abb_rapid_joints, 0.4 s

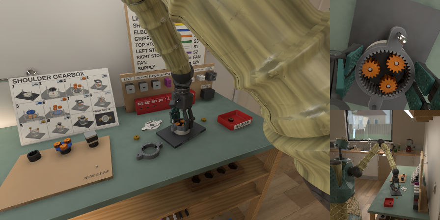R joints 140 22 -84 126 -121 45 -157, 160 -733 875, 0 0 -100, 42 -91 0, 73. Torso joints 527. Camera 365 -162 1263, -20 -86 -47, -97 24 -3
MoveAbsJ [140.2,21.9,-83.8,126.0,-121.5,45.1,-156.5], vmax, fine, tool0;
g_MoveTo 72.8;
Set_torso [526.8];

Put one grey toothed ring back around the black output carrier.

MoveAbsJ [140.3,22.4,-83.5,126.0,-121.2,44.9,-156.8], vmax, fine, tool0;
g_MoveTo 64.4;
